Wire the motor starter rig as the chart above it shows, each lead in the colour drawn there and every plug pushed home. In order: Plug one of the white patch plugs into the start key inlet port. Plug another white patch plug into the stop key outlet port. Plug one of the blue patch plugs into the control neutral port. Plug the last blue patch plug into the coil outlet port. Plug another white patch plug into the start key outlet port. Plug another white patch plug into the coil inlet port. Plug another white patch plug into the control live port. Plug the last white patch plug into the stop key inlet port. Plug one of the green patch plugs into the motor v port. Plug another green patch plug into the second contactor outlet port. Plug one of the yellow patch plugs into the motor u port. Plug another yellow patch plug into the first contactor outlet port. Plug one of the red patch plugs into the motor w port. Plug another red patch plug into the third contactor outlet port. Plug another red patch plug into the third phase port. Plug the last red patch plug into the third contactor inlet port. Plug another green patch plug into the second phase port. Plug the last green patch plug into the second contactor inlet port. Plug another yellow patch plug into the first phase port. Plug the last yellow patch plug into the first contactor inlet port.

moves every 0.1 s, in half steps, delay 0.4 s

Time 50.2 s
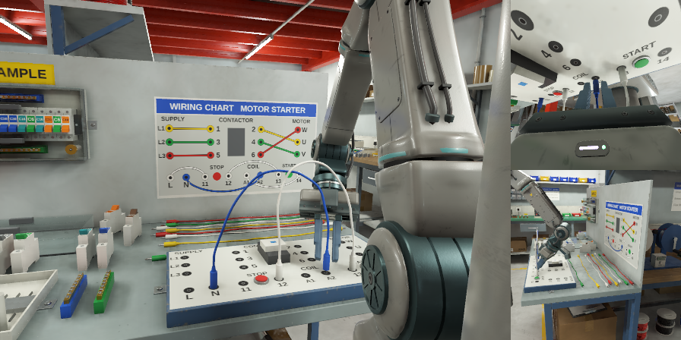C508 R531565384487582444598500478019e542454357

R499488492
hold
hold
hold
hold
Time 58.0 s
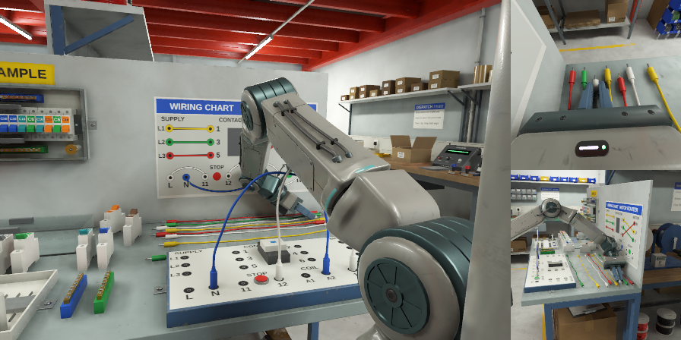C508 R544574485579557522527500404011e505497397

R506472473498500512500
R509474452495500521500
R512474435492500530500
R516474423489500536500
R518474410488502542500
R519476402487502547500
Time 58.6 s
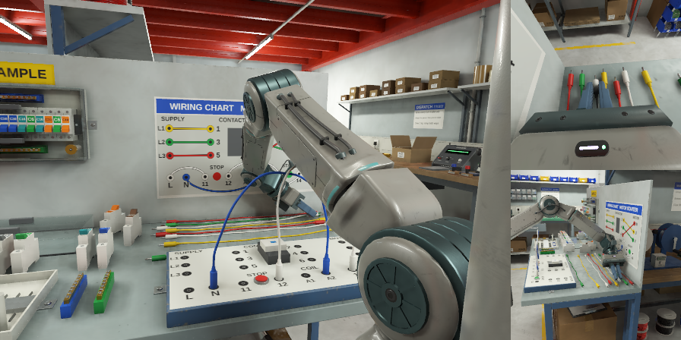C508 R545570482577560521527500404011e507492394

R518476396485502549500
R520478392484500551500
R521480389484500553500
R523480387484502555500
R521482385484502555500
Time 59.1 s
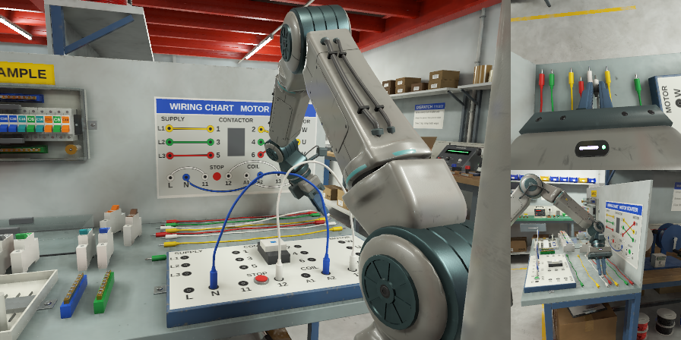C508 R549564461553584515527500404011e523468379

R519486386484500553500
R519490390484500553500
R516492394484500553500
R517494398486500551500
R516496406487500547500
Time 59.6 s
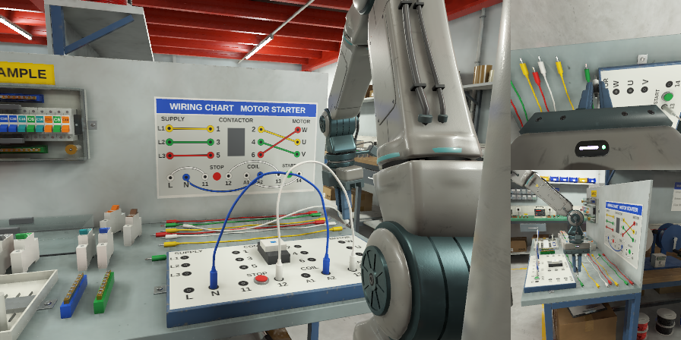C508 R555559432508600502527500404011e544453357

R513498417488500540500
R511502429489500534500
R509506442490500528500
R506512461495500519500
R503516483497500509500
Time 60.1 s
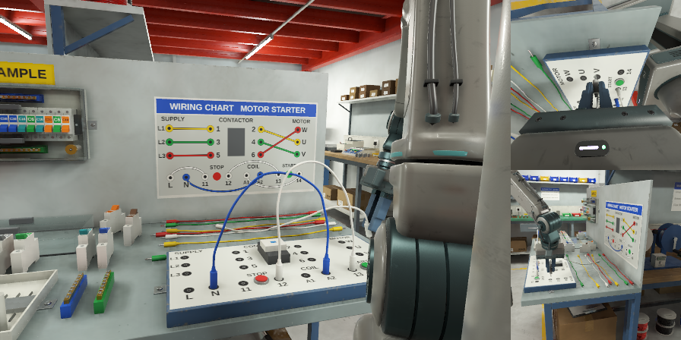C508 R559557404464593490527501404011e552450346

R501514496
hold
hold
hold
hold
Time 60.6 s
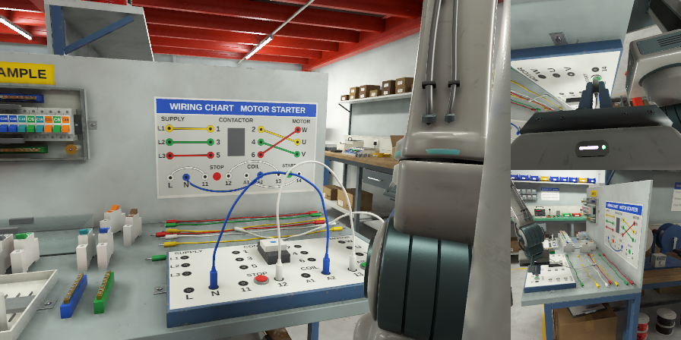C508 R561559391445582485527500404011e557451348

hold
hold
hold
R500504500
R500508498
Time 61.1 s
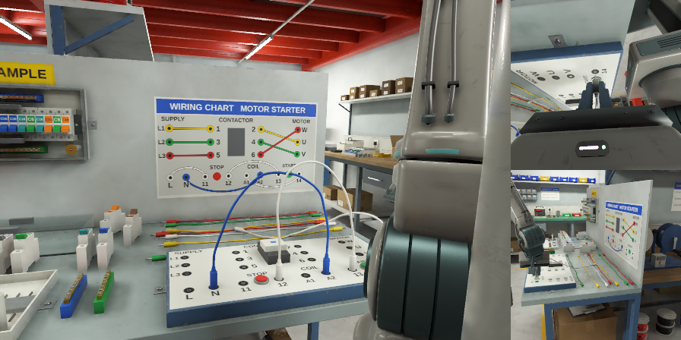C508 R562560392446582485527500404011e558452348

R500512498
R498510498
R496510499
R494508499
R496506499
R498506500
